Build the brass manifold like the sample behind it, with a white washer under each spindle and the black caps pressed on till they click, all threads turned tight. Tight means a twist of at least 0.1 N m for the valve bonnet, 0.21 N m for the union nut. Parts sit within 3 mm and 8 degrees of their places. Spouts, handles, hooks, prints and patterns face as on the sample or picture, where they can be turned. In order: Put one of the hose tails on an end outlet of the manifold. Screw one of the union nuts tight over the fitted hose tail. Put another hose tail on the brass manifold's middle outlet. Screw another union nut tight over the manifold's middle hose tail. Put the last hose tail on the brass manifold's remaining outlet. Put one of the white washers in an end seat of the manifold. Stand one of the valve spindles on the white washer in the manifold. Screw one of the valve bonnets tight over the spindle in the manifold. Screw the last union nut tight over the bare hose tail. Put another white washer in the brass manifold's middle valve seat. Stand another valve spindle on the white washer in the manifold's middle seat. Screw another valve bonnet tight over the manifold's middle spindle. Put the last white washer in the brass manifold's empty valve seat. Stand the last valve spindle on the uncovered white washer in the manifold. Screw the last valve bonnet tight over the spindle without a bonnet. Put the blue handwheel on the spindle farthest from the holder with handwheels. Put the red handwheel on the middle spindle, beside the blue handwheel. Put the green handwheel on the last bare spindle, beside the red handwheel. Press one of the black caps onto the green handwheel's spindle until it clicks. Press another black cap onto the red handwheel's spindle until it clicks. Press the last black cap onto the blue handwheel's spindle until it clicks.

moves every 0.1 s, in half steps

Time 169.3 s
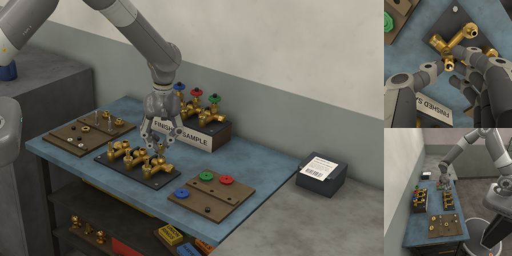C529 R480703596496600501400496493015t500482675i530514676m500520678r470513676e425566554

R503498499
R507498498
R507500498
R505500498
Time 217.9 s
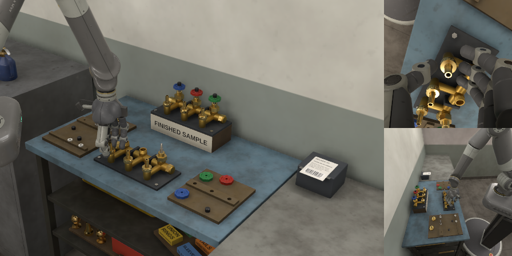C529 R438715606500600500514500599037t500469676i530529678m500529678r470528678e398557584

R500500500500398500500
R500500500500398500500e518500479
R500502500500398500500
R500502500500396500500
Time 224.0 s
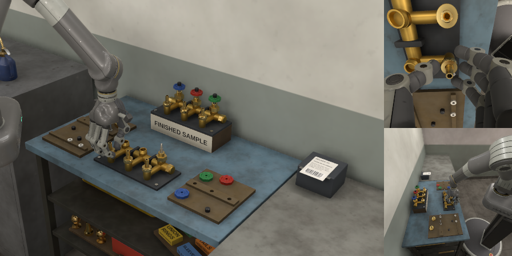C529 R439715606500600500441500419036t500472675i530521676m500532678r470520676e367580622

R499496497500394500500t500495500i500509502m500499500r500510502
R498500499500394500500m500497500r500506502
R498500499500392500500i500503501e533466463
R498498499500394500500
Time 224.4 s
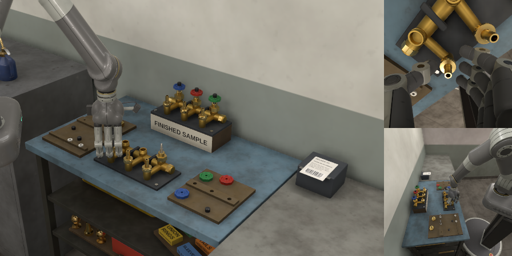C529 R438715606500600500520500402037t500469676i530528678m500530678r470528678e375570612

R498498499500394500500r500501500
R500500500500394500500r500501500
R501500498500394500500
R500498500500394500500
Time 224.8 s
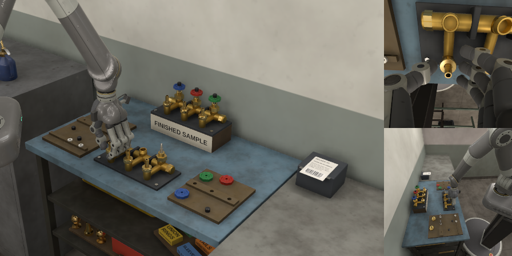C529 R438715606500600500586500448037t500469676i530528678m500530678r470528678e383564603

R500498500499394502500
R501500498499394502500
R500500500500394500500
R498500499500394500500e525488469
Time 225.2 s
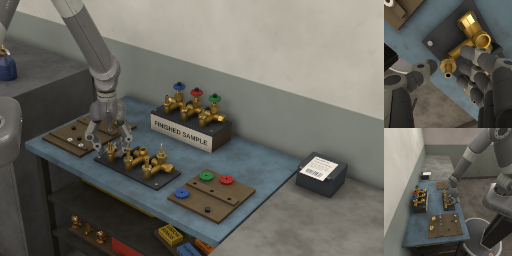C529 R438715606500600500596500529037t500469676i530528678m500530678r470529678e390560594

R498500499500394500500
R500500500500394500500
R503498499500394500500
R501500498500394500500
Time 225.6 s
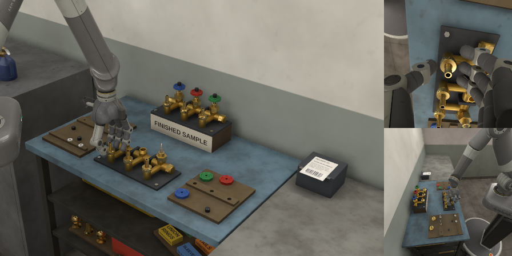C529 R438715605501600500543500590037t500469676i530528678m500530678r470529678e396558587

R500500500499396502500e522498474
R500500500499396502500
R500500500500394500500
R501500498500394500500
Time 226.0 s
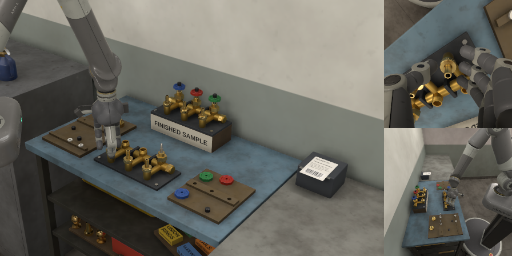C529 R438715605500600500463500593037t500469676i530528678m500530678r470529678e401558581

R500500500500394500500
R500500500500394500500e520500475
R500500500500396500500
R500500500500396500500
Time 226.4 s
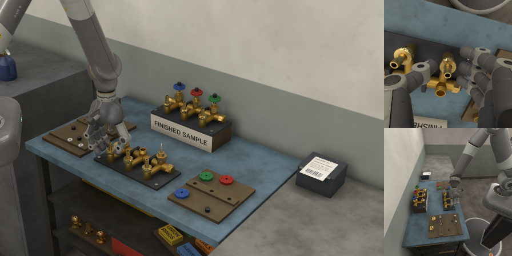C529 R438715606500600500406501535037t500469676i530528678m500530678r470529678e406558575

R500502500500394500500
R500506500499394502500e525508477
R500510500499402502500
R500508500500440500500
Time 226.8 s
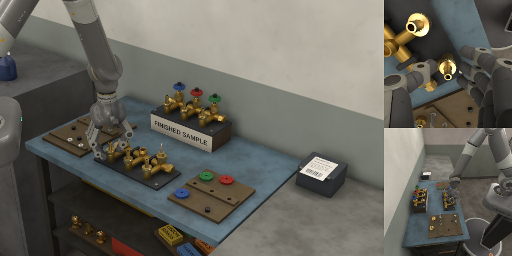C529 R438717606500600499408500461037t500469676i530528678m500530678r470529678e412559570

hold
hold
hold
hold
R500500500t500508500i500491500m500491500r500492500
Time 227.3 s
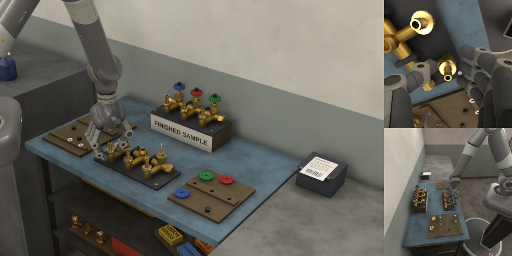C529 R438717606500600500409500459037t500469676i530528678m500530678r470529678e412559569

R500500500500504500500t500511500i500488500m500487500r500488500
R500500500500506500500t500511500i500488500m500487500r500488500
R500500500500506500500t500500499i500500499m500499499r500501500
R500500500500510500500t500504498i500501499m500496497r500501499
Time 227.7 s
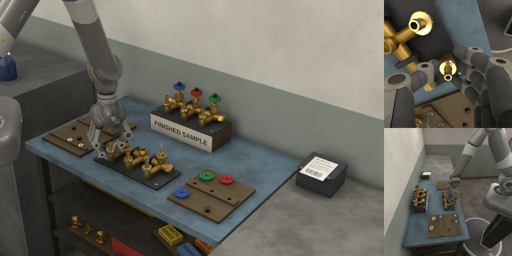C529 R438717606500600500408500462025t500475677i530517678m500523680r470518678e412559569

R500500500500520500500t500511495i500499498m500493496r500499498
R501500498500552500500t500515495i500495498m500491497r500495498
R501500496500588500500
R501498496500604500500i500496499m500489497r500496499
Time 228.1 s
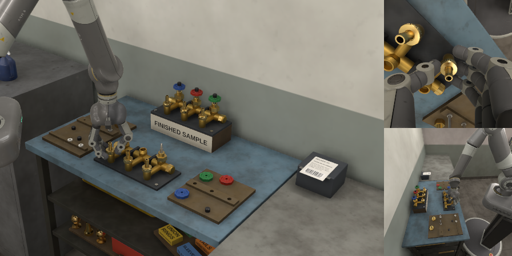C529 R439717606500600500400500501024t500477675i530515676m500524678r470516676e411559572

R500498496500606500500i500497499m500487496e476494530
R499500497500606500500t500512496m500486496r500497500
R499500497500606500500i500498500m500485496r500498500
R497498497501606498500
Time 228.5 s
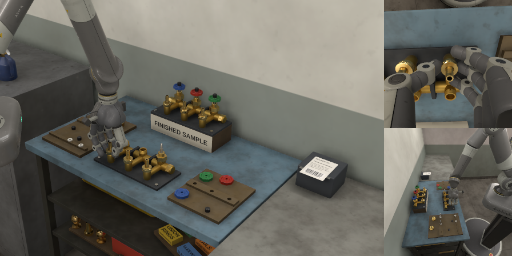C529 R439717605499600500426499567024t500478675i530513675m500525679r470514676e406559578

R497498497498606499500
R498500499498606499500
R498500499500604500500t500512496i500499500m500483495r500499500e470502536
R496500499500604500500
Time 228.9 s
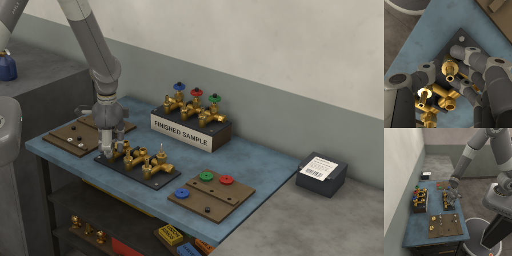C529 R438717605500600500499500600024t500479675i530512675m500526679r470513676e401559584

R496500500498606499500
R497500501498604499500
R497500501500604500500
R497500501500606500500
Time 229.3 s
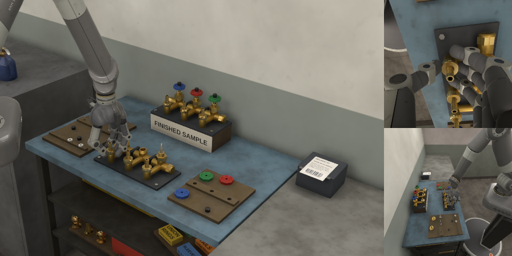C529 R438717605500600501579499561023t500479675i530511675m500526679r470512676e395560591

R497500501499604502500
R499500502499604502500i500499500m500482495r500499500
R499500502499606502500
R499500502500606500500e462520545
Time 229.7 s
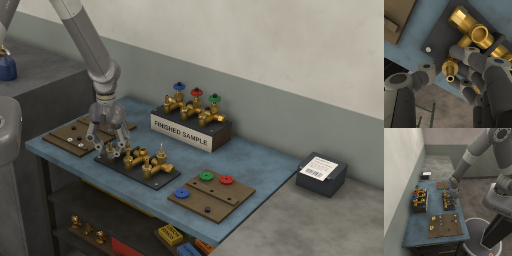C529 R437717606500600500599500483023t500479675i530511675m500526679r470512676e388562599

R501500503498604499500
R502500501499604502500
R502500501500606500500
R502500501500606500500
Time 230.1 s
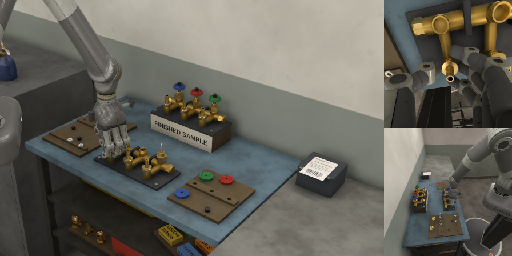C529 R438717606500600500555500416023t500479676i530510675m500525679r470511676e380568609

R500500500500604500500
R503500499500604500500
R503500499500604500500e464540540
R501500498500606500500
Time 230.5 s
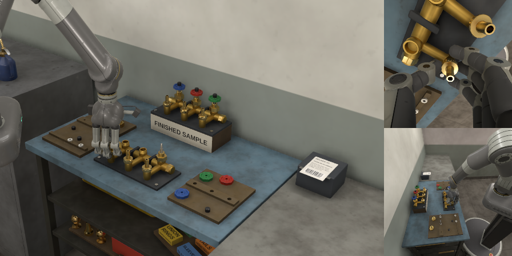C529 R438717606500600499477499403023t500479676i530510675m500525679r470511676e372576618

R501500498502606501500
R501500498503606499500
R501500498500598500500
R501500498500560500500
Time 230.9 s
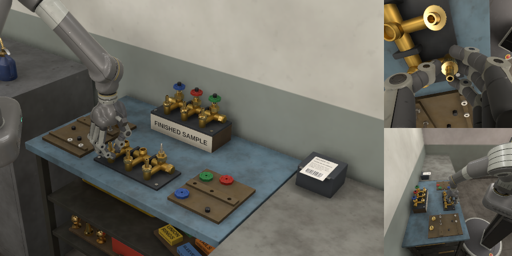C529 R439717606500600500414500449023t500478676i530510675m500525679r470511676e365585626

hold
hold
hold
Rt500507498m500491498
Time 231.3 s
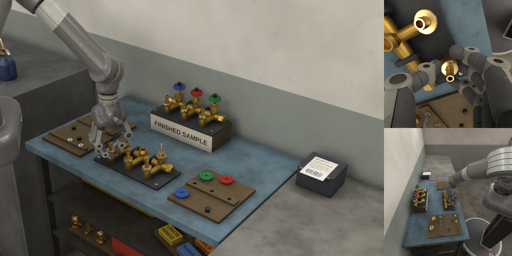C529 R439717606500600500410500456023t500479676i530510675m500525679r470511676e365586626

R500500500500496500500t500499500m500499500
R500500500500492500500t500498500i500502500m500501500r500502500
R500498500501484498500t500497500i500503500m500503500r500503500
R498494499501450498500t500497499i500505500m500503499r500505500
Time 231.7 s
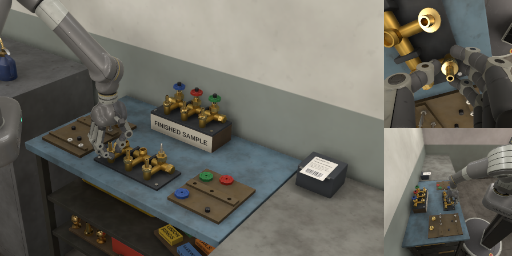C529 R439717606500600500416500446029t500476676i530512675m500528680r470513676e365585625

R498490499500412500500t500493500i500512501m500506499r500512501
R499492497500396500500t500493500i500514502m500504499r500513502e526454465
R498496499500396500500t500495500i500512502m500500499r500511502
R498498499500396500500t500498500
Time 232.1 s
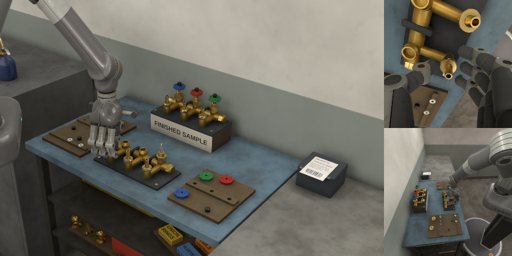C529 R438716606500600500479500402038t500469676i530526677m500531678r470526678e371576618

R498498499500394500500r500503501
R498498499500394500500i500502501m500498500r500502500
R498500499500396500500
R498500499500396500500r500501500
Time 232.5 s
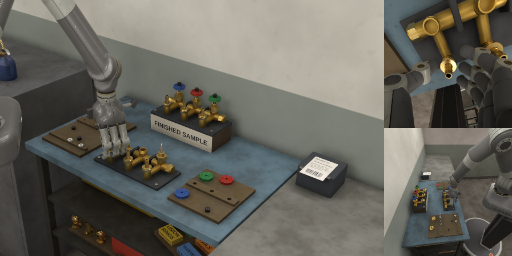C529 R438716606500600500549500413037t500469676i530529678m500529678r470528678e379567608

R501500498500396500500
R501498498500396500500e530482466
R500498500500396500500
R500500500500396500500
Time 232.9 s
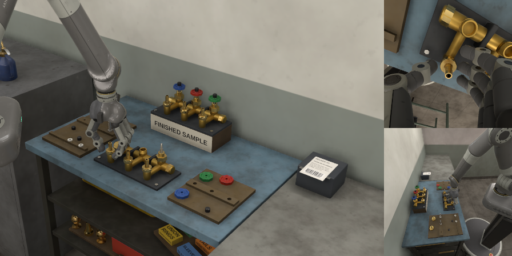C529 R438716606500600500599500486036t500469676i530529678m500529678r470529678e386562600

R501500498499396502500
R500500500499396502500
R500500500500396500500
R500500500500394500500
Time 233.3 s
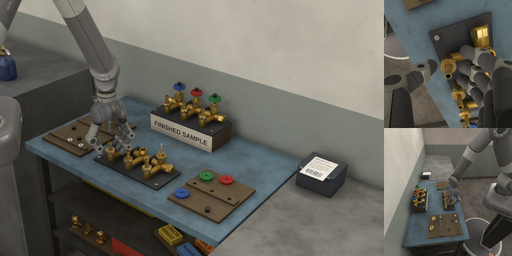C529 R438716606500600500578500563036t500469676i530529678m500529678r470529678e393560592

R501500498500396500500
R500498500500396500500
R500500500500396500500e521496474
R501500498500396500500
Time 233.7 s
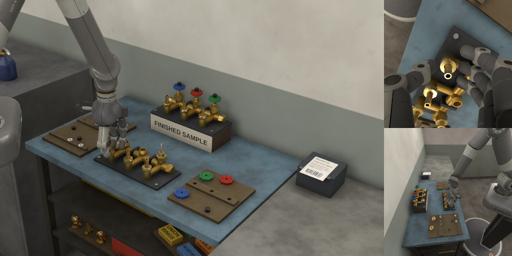C529 R438716606500600500518500598036t500469676i530529678m500529678r470529678e398558585

R500500500499396502500
R500500500499396502500
R500500500500396500500
R500498500500396500500e518498475
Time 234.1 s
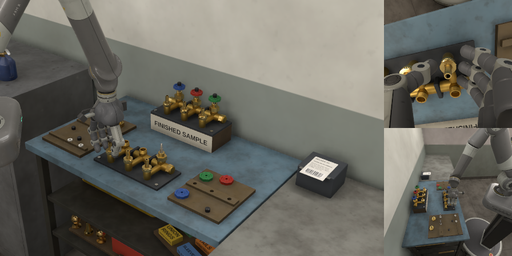C529 R438716606500600500432500573036t500469676i530529678m500529678r470529678e404558579

R501500498500396500500
R501502496502396501500
R500502494502396501500
R502506494500396500500e523506479
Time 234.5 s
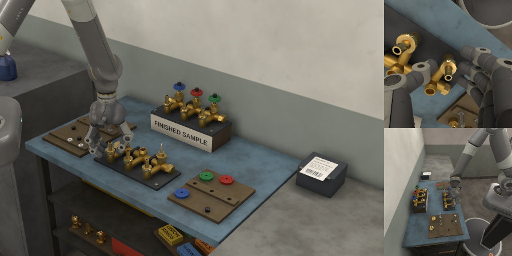C529 R438716605500600500401500511036t500469676i530529678m500529678r470529678e409558572

R502510494500404500500
R503508499500440500500
hold
hold
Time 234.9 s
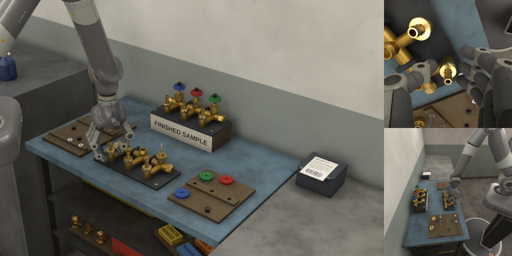C529 R439717604500600500407500464036t500469676i530529678m500529678r470529678e413559569

hold
R501500498t500508500i500491500m500491500r500492500
R501500498500504500500t500512500i500487500m500488500r500488500
R500500500500506500500t500512500i500487500m500488500r500488500
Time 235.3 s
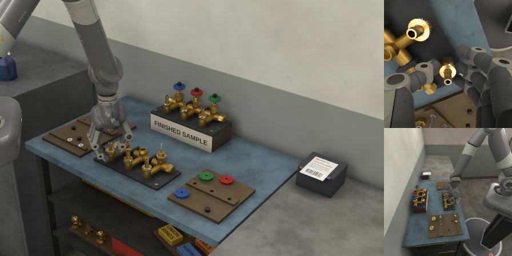C529 R439717604500600500406500466024t500475676i530520679m500523679r470521678e413559569

R500500500500508500500t500505500i500494500m500500499r500493500
R498500499500510500500t500499500i500495500m500500499r500495500
R498502499500518500500t500507497i500497499m500493498r500498499
R496500499500550500500t500519493i500492497m500486497r500493497
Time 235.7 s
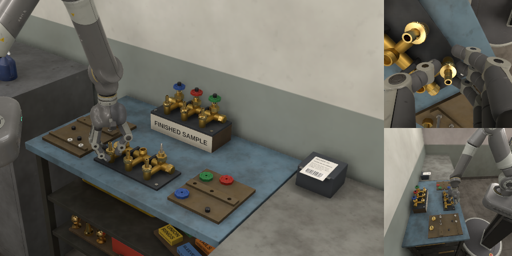C529 R439717604500600500402500480023t500476676i530514678m500523679r470514678e412559570

R496500499500582500500t500529487i500488494m500482494r500489495
R494500498500596500500t500530486i500488494m500480493r500488495
R494500500500598500500i500491496m500477492r500492497
R493500502500598500500i500496499m500475491r500494498e473498533
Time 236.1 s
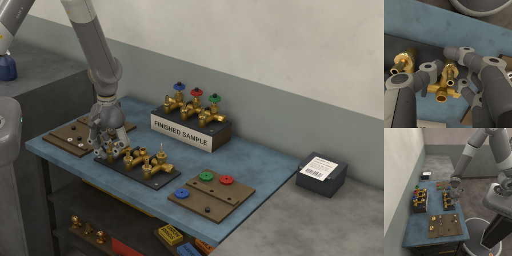C529 R438717603500600500409500542020t500481675i530502672m500525679r470508675e408559575

R492500504500598500500m500474491r500495498
R494500504500598500500
R496500505500598500500
R497500507498598499500
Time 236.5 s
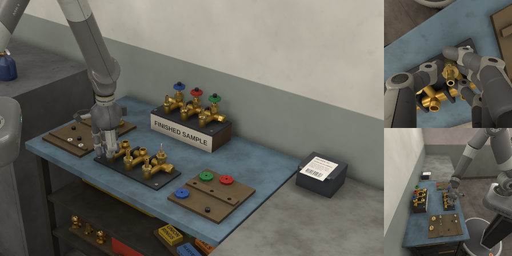C529 R437717604499600500473499596020t500482675i530500672m500525680r470508675e403558581

R497500507498598499500
R500500506498598499500
R502500507498598499500e469504538
R502500507498598499500
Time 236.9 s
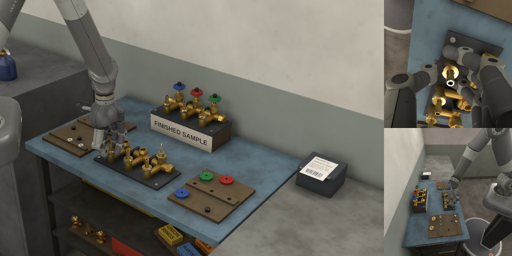C529 R436718606499600500547500588020t500482675i530500672m500525679r470508675e398559588

R504500506499598497500
R505500504498600499500t500524488m500477492
R505502504500600500500e472514541
R507502503500600500500m500475491
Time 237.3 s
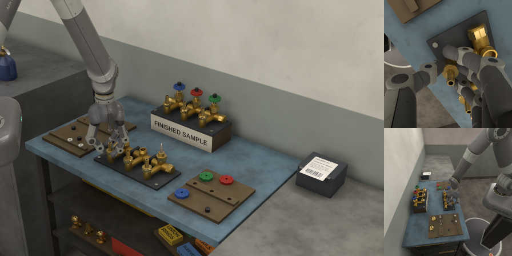C529 R437717607500600501595499532020t500482675i530500672m500525679r470508675e392561595

R508502501497598501500
R509502499497598501500m500473490
R507500498497598501500
R506500496500584500500
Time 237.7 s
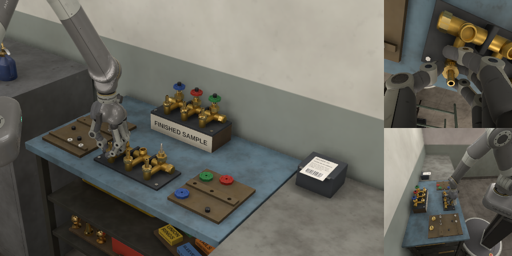C529 R438718608500600500594500467020t500482675i530500672m500525679r470508675e385565603

R506500496500568500500
R504500495499556502500
R502500494499546502500e483516523
R500502494500534500500r500491496
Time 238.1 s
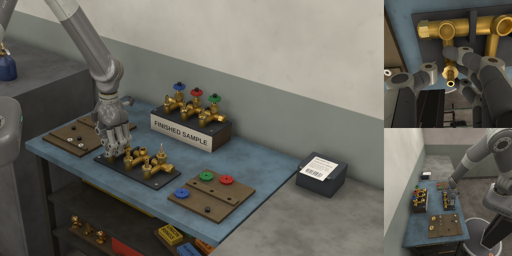C529 R439717608500600501569500428019t500482675i530500672m500525679r470511676e382567608

R498502493498526499500
hold
R496502494499506502500
hold
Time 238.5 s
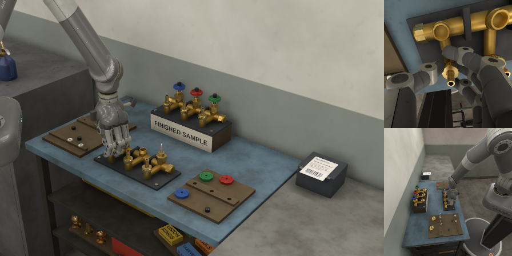C529 R439717608501600500562500422019t500482675i530500672m500525679r470511676e380569609

hold
R498500493499520502500
R498500493499540502500
R501502492500554500500
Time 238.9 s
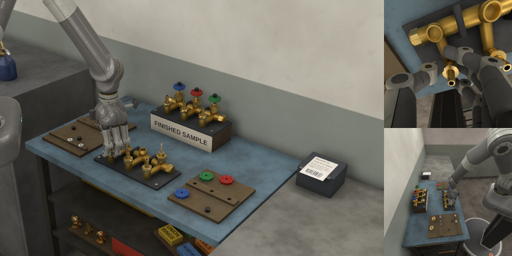C529 R439717608501600500546500411019t500482675i530500672m500525679r470510676e379570611

R501502492500560500500
R498502493499554502500
R496500492499546502500
R494500493501536503500t500523489r500488495
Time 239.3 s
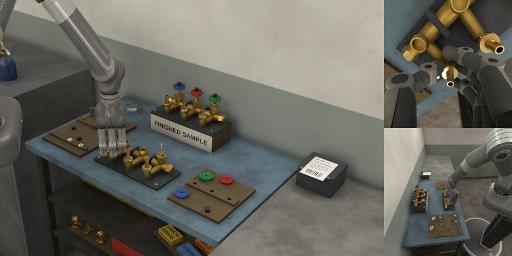C529 R441717607501600500510499401018t500482675i530500672m500524679r470513676e376573615

R493500495502526501500
R493500495500516500500
hold
hold
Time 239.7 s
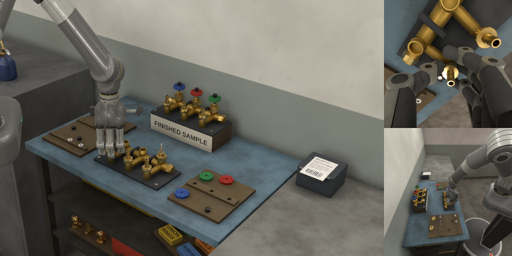C529 R440717607501600500501500400019t500482675i530500672m500524679r470510676e375574616

R495500496501520503500
R496500494501540503500
R496502494499554502500
R494502493500560500500e478526524
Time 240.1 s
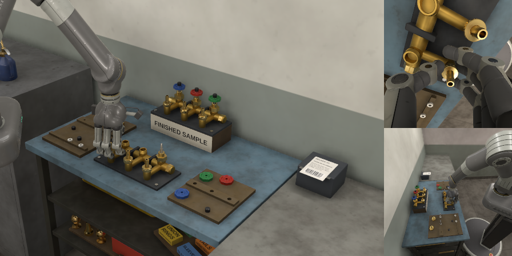C529 R441717606500600500476500403018t500482675i530500672m500523679r470513676e373577619

R493500497502554501500e479524522
R492502499501546503500r500486494e485520518
R492502499499536502500
R494500498500526500500r500489496
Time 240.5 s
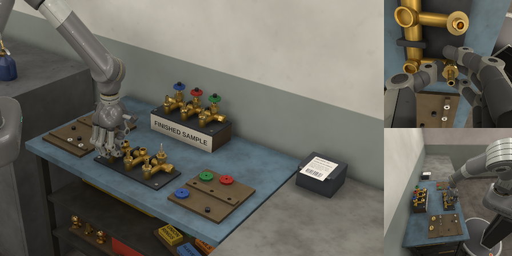C529 R441717605500600499443500418019t500482675i530500672m500525679r470510675e369582623

R494502498502516501500t500523489m500472489r500491497
hold
hold
R494502500500520500500
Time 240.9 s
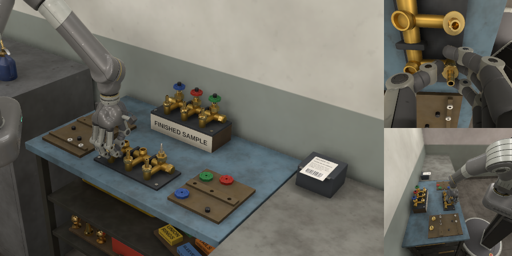C529 R441717605501600500438500422019t500482675i530500672m500524679r470511676e369582623

R493502497500538500500
R492502499501542503500
R494502500501538503500
R493502502500522500500t500523490m500474490r500488495
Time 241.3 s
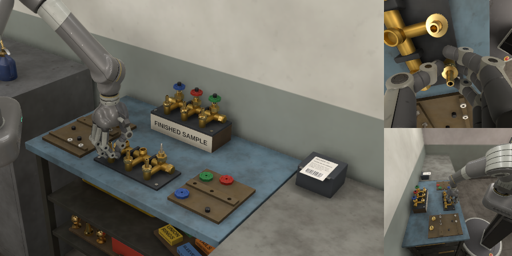C529 R440717604500600500419500442019t500482675i530500672m500524679r470511676e367585625

R494502504500508500500
hold
hold
R500500500500500500500
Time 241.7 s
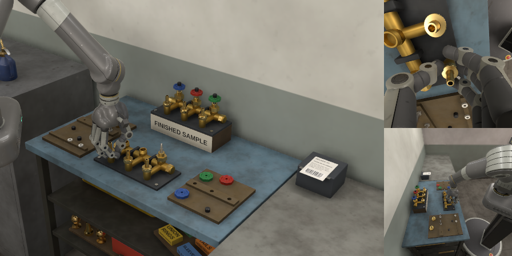C529 R440717604500600500418500443019t500482675i530500672m500524679r470510676e366586626

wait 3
R500500500500500500500
hold
Rm500473489r500491496
hold
Rt500516493m500480493r500494497
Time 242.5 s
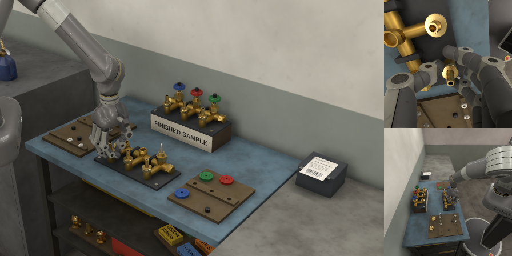C529 R440717604500600499419500442019t500482675i530500672m500524679r470510676e366586626

R497500501502504501500t500505498m500494498r500498499
R495502502502506501500t500499500i500501500m500501500r500501500
Rt500498500i500503500m500502500r500502500
Rt500497500i500504500m500503500r500503500
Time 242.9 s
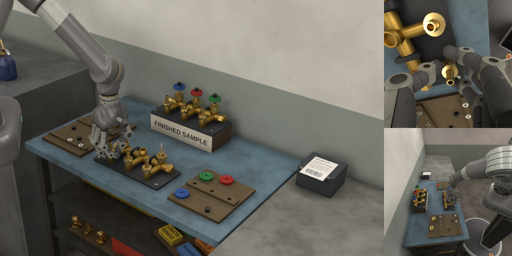C529 R440717605500600500417500444025t500479676i530502672m500527680r470512676e366586626

R497502501500502500500t500496500i500507501m500503500r500506500
R498500499t500487500i500521504m500510499r500516501
Rt500485500i500523505m500506499r500516502
R500496500t500491500i500520504m500501499
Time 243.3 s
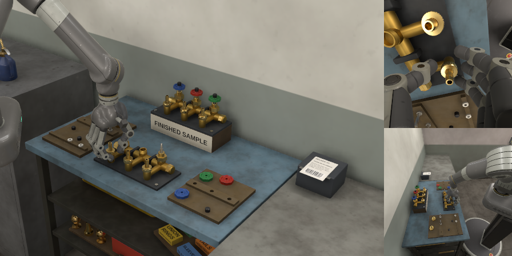C529 R440717605500600500417500445044t500467676i530522676m500534679r470526677e366586626

R497486501500498500500t500498500r500506501
R489474507500494500500t500501500i500506501
R466474522500488500500
R444480537499482502500r500501500
